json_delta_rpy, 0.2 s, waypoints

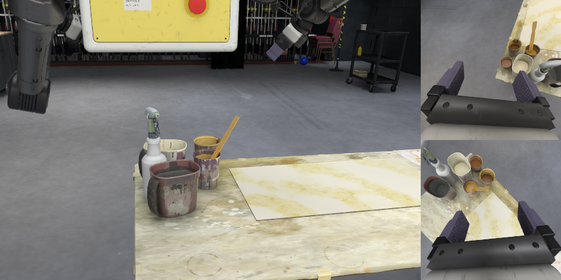R 367 -401 525, 51 43 -74, 79 -58 21, 94. L 550 207 543, 40 -77 -50, -90 -24 -36, 94. Base. Camera -817 35 665, 92 -17 -35, -17 -99 2

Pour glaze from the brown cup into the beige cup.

{"right": {"position": {"x": 0.0, "y": 0.0, "z": 18.0}}, "left": {"position": {"x": 0.0, "y": 0.0, "z": 18.0}}}
